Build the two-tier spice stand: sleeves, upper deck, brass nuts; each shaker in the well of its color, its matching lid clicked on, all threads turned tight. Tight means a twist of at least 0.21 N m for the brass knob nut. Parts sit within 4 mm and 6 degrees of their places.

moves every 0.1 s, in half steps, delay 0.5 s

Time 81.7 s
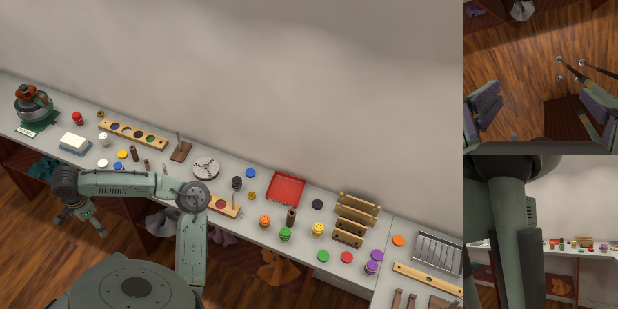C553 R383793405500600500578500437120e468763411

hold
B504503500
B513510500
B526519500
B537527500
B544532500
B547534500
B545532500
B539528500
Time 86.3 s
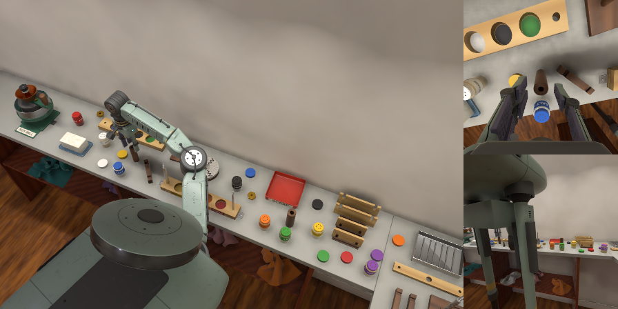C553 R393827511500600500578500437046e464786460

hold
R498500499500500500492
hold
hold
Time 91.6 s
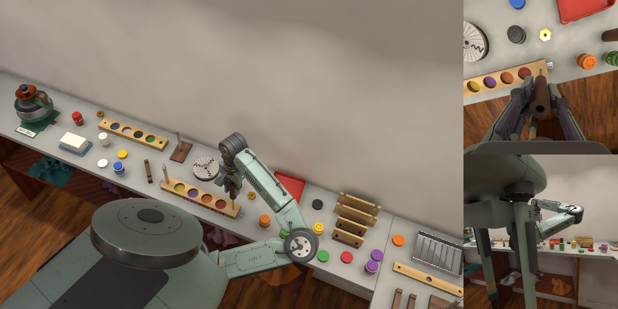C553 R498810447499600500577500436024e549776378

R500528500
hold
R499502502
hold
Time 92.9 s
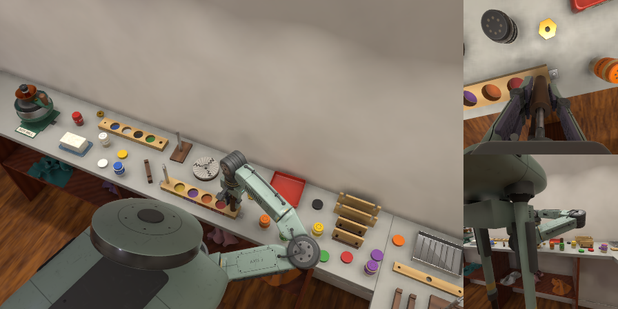C553 R499831447499600500577500436029e551783375

R524474532
R537474546
R550480551
R569482531e500498496
R588482500501500498512
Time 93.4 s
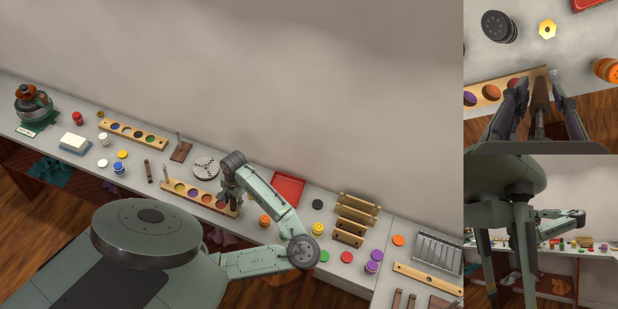C553 R499831448499600500577500436040e551782375

R599482470e504504432
R602484451e495486414
R597484442e489482411
R593486438e489496420
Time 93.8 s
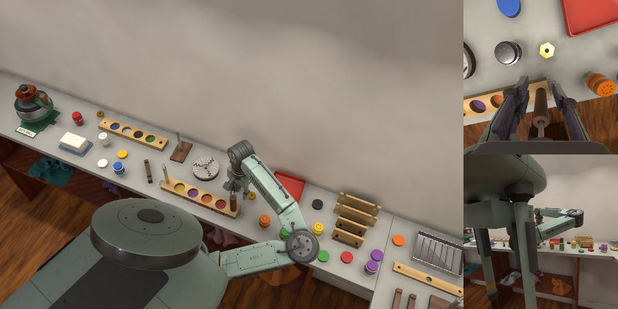C553 R506826456499600500577500436040e551782379

R594490436e485494425
R590494439e479482428
R573500450e483490446
R550508465
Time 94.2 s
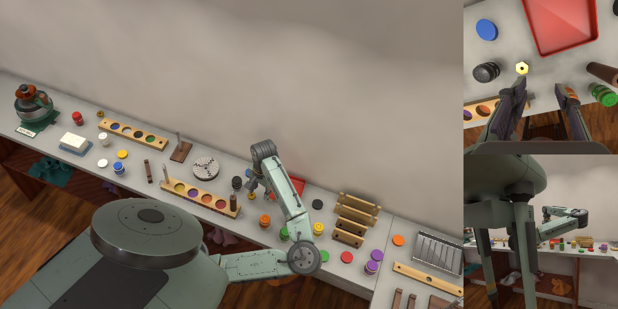C553 R526823452499600500577501436052e551781367

R524508483
R507504495
R500500500
hold
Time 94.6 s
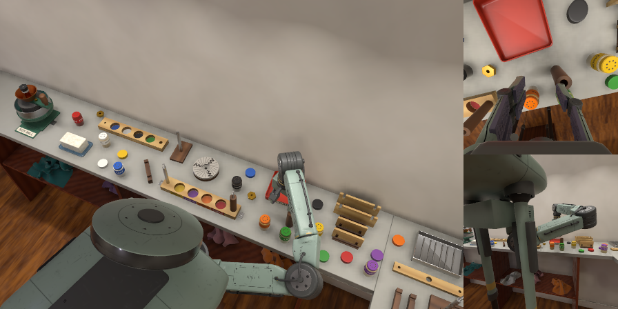C553 R546820439499600500577501436052e548779350

R499504502
R497524501
R497548501
R500558500
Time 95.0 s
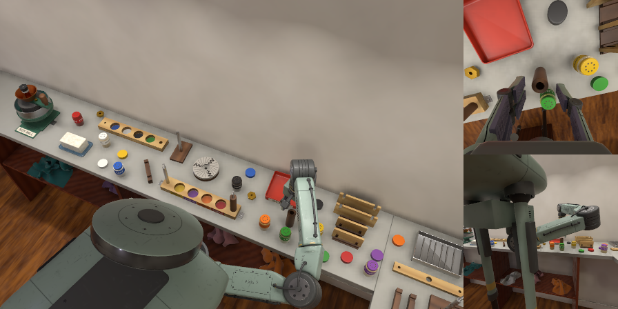C553 R553821434500600500577500436052e547780346

R500554500e504522493
R500542500
R500532500500500500482
R500520500
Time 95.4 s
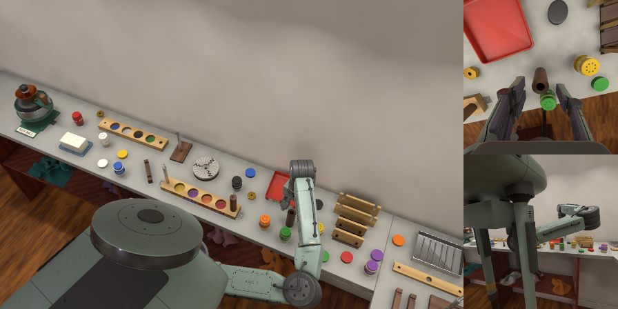C553 R552825434500600500577500436052e547783345

R500508500
R500502500
R500502500500500500486
hold
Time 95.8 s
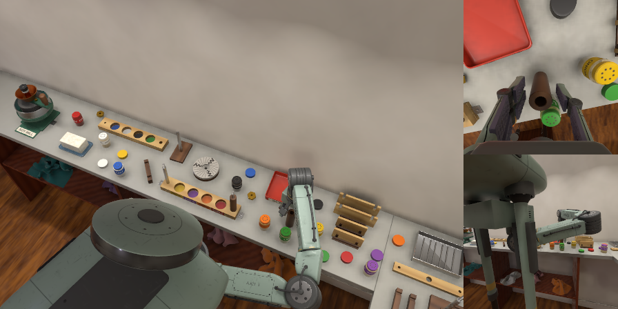C553 R552834434500600500577500436052e548786345

R500500500
hold
R500500500500500500495
hold
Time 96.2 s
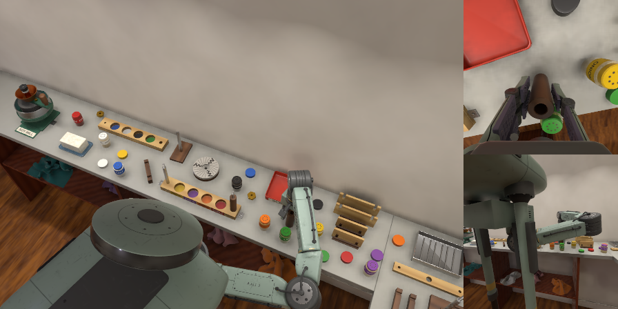C553 R552837434500600500577500436034e548788344

hold
R487474507
R470448514
R447434524e497456528
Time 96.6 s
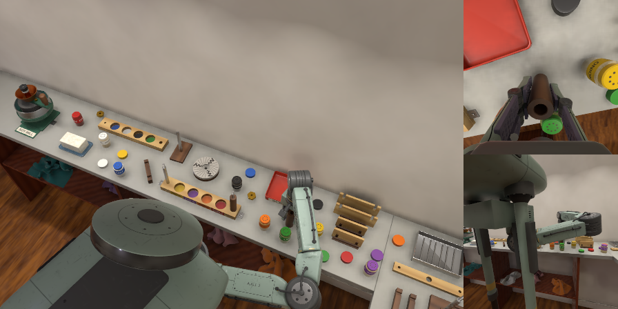C553 R552837434500600500577500436030e548788344

R429440533e497452537
R418446541500500500500e498454548
R413452543e498460553
R410456544e495458558
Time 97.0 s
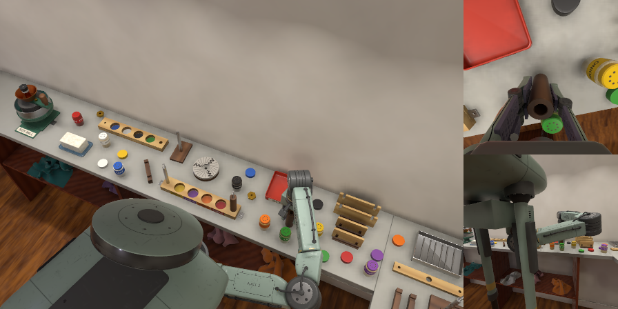C553 R552836434500600500577500436030e548787345

R411462542
R408464543
R406466542e494478573
R406466542e496488581
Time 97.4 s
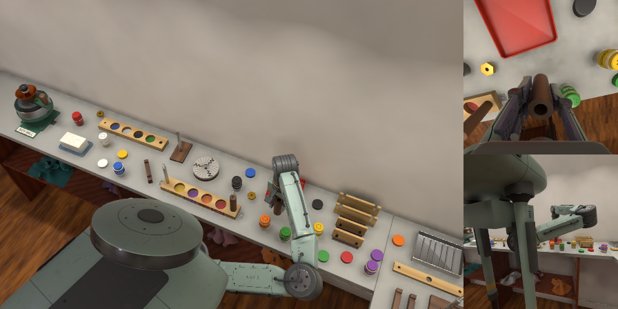C553 R538823441500600500577500436030e548778353

R406466539
R404468538e484484584
R402468537e481492589
R402470537e474488590
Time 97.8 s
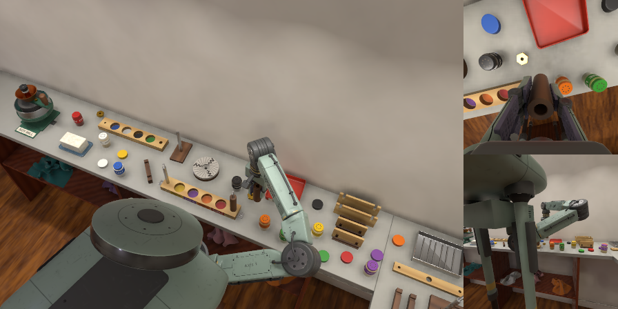C553 R516813451501600500577499436030e546768370

R401472535e470494593
R401474530e464490587
R401474530e457494588
R399474529e450494589
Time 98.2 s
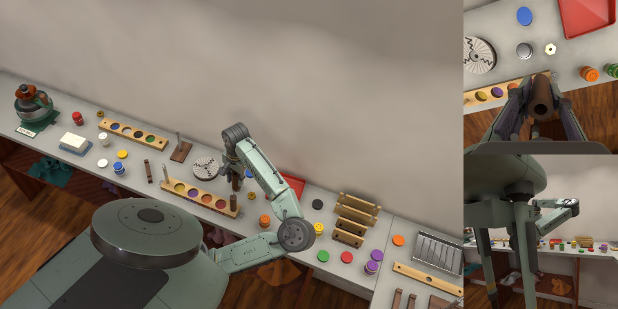C553 R498807458500600500577500436030e544765383

R399476529e444492582
R398476528e437498587
R398478528e432496580
R398480528e426490570
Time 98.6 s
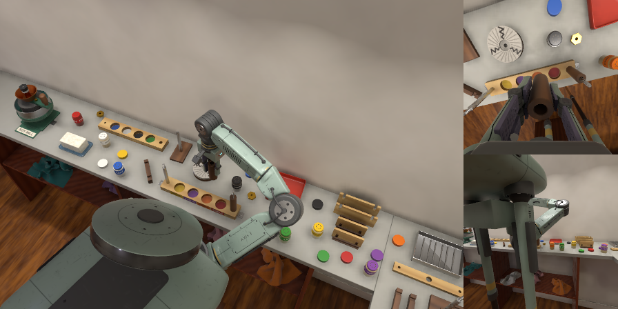C553 R477801465500600500577500436030e537763402

R404484525e426502570
R417492520e436510559
R439502518
R468504510
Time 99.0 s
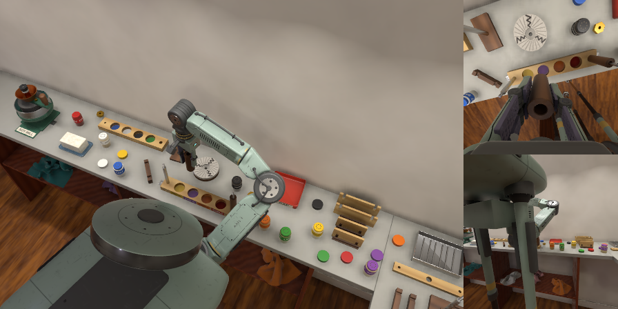C553 R456795472500600500577499436030e525762421

hold
hold
hold
R502518501
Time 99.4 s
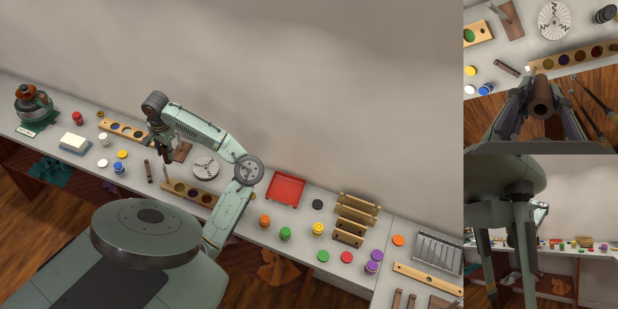C553 R434792477500600499577499436030e507762437

R502534501
R502534501
R501524498
R501520498
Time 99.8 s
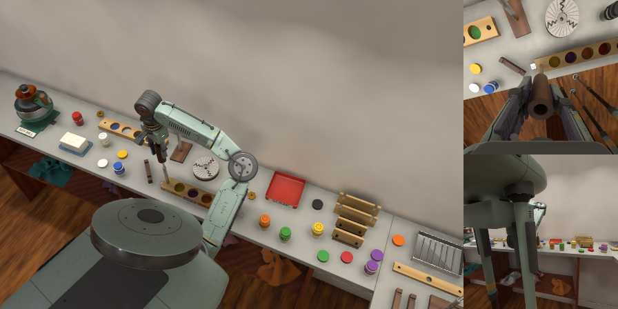C553 R432793478500600500577500436030e507762438

R500522500
R499528502
R500538500
R500556500e512520504
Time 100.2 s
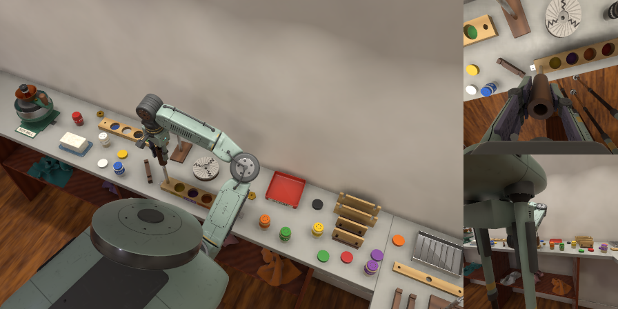C553 R432798478500600500577500436030e508765439

R500574500e516526504
R502582501
R502580501
R502572501
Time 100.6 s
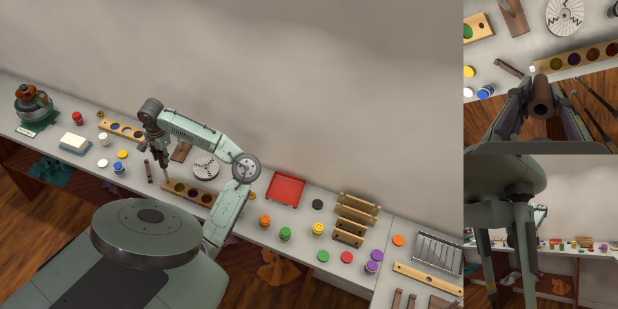C553 R432803478500600500577500436030e509767439

R500560500
R500544500
R500526500
R500512500
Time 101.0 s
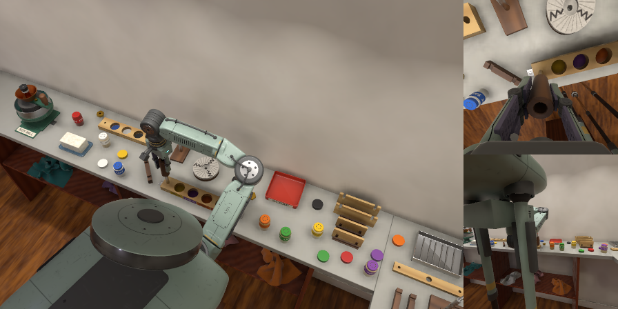C553 R432817478500600500577500436030e512772440

hold
hold
R500500500500500500516
hold
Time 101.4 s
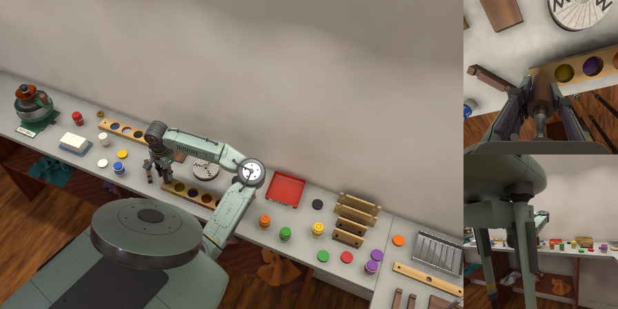C553 R432831478500600500577500436030e514779442

hold
hold
hold
hold
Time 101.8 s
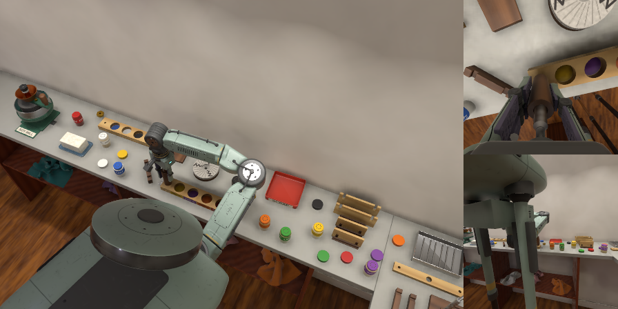C553 R432831478500600500577500436030e514780442

R500484500e498484495
R500452500
R500422500
R500404500
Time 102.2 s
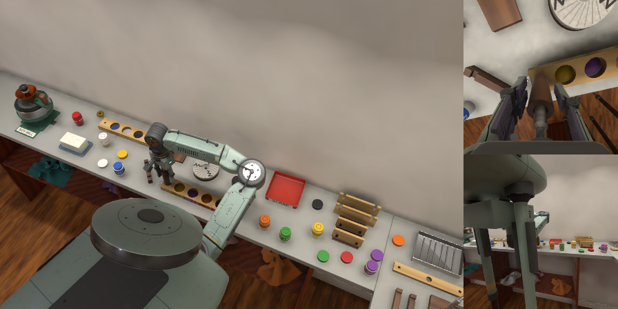C553 R432831478500600500577500436046e514780442

R500410504
R501428512e483466494
R503460524
R508494542
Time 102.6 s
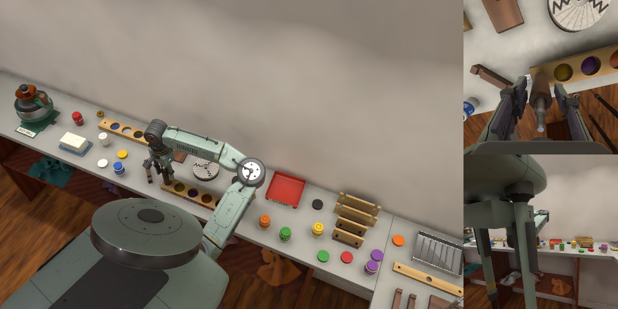C553 R432825478500600500577500436046e514777441

R500522552
R483542550
R458554537
R434562524
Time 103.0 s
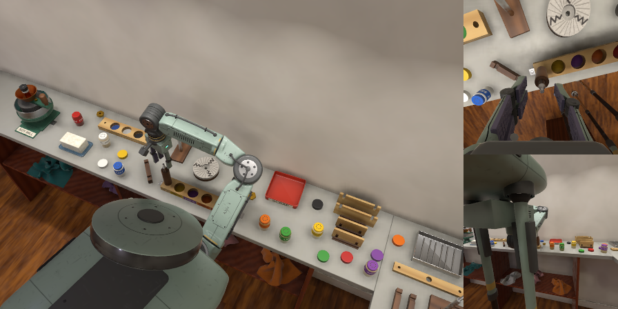C553 R432808480500600500577500436046e511769440

R424560512e447518533
R429552506
R453534505
R479516501
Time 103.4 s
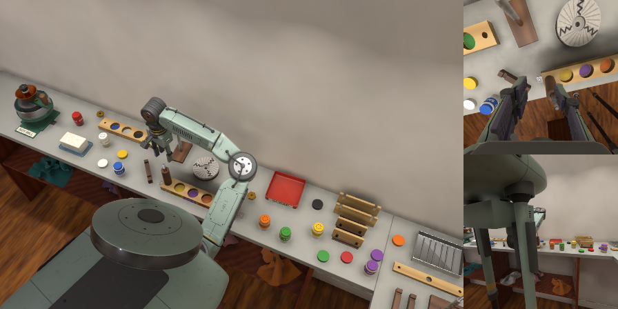C553 R429814490500600499577500436046e504773445

hold
hold
hold
B500501500
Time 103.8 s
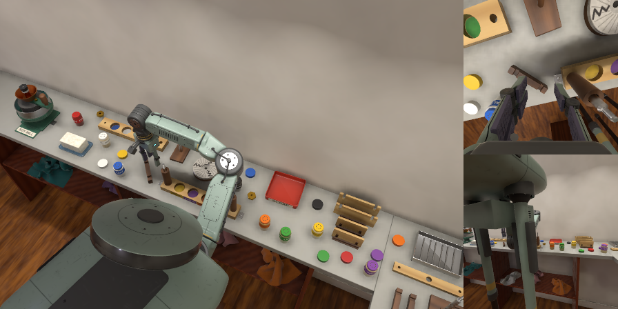C553 R416824492500600499577499436046e496776451

B500504500
B500508500
B500513500
B500518500
B501523500
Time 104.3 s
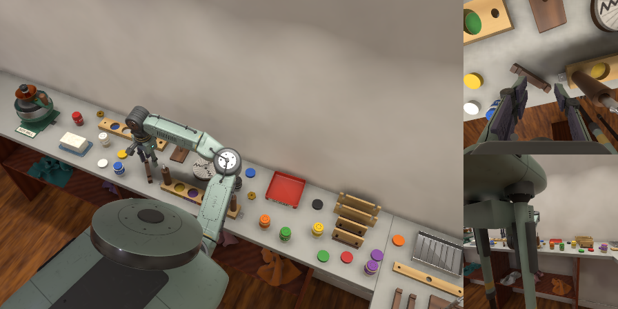C553 R415825492500600500577500436046e494777452

B501527500
B501529500
B501533500
B501536500
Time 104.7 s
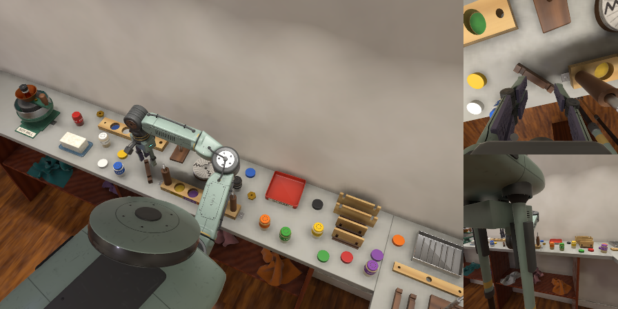C553 R412825494500600500577500436046e492777453

B501538500
B501540500
B501542500
B501544500
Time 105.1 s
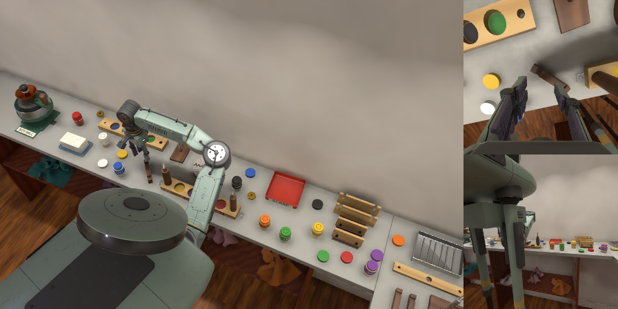C553 R404825501500600500577500436046e484777460

B501544500
B502544500
B502545499
B501543500
